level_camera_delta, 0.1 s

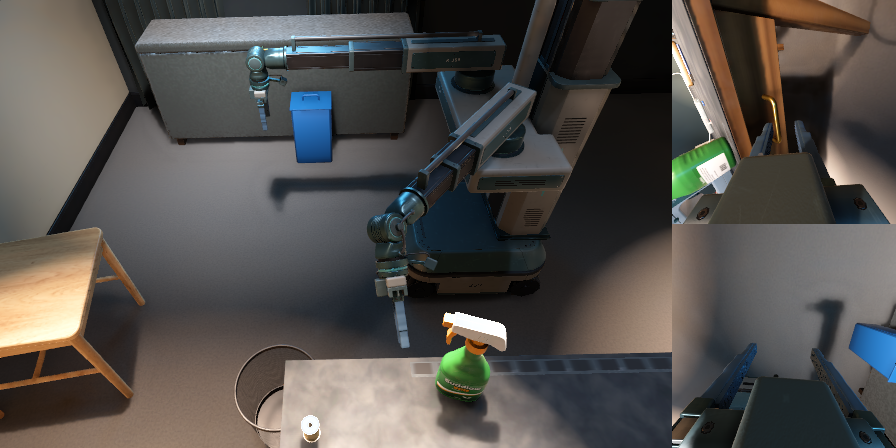R -282 933 1395, 0 100 0, -1 0 100, 80. L 123 854 451, 13 67 -73, 0 74 67, 31. Camera 1551, -2 73 68, 100 2 0

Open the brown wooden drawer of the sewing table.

R500500500500500500500 L512509471506501501500
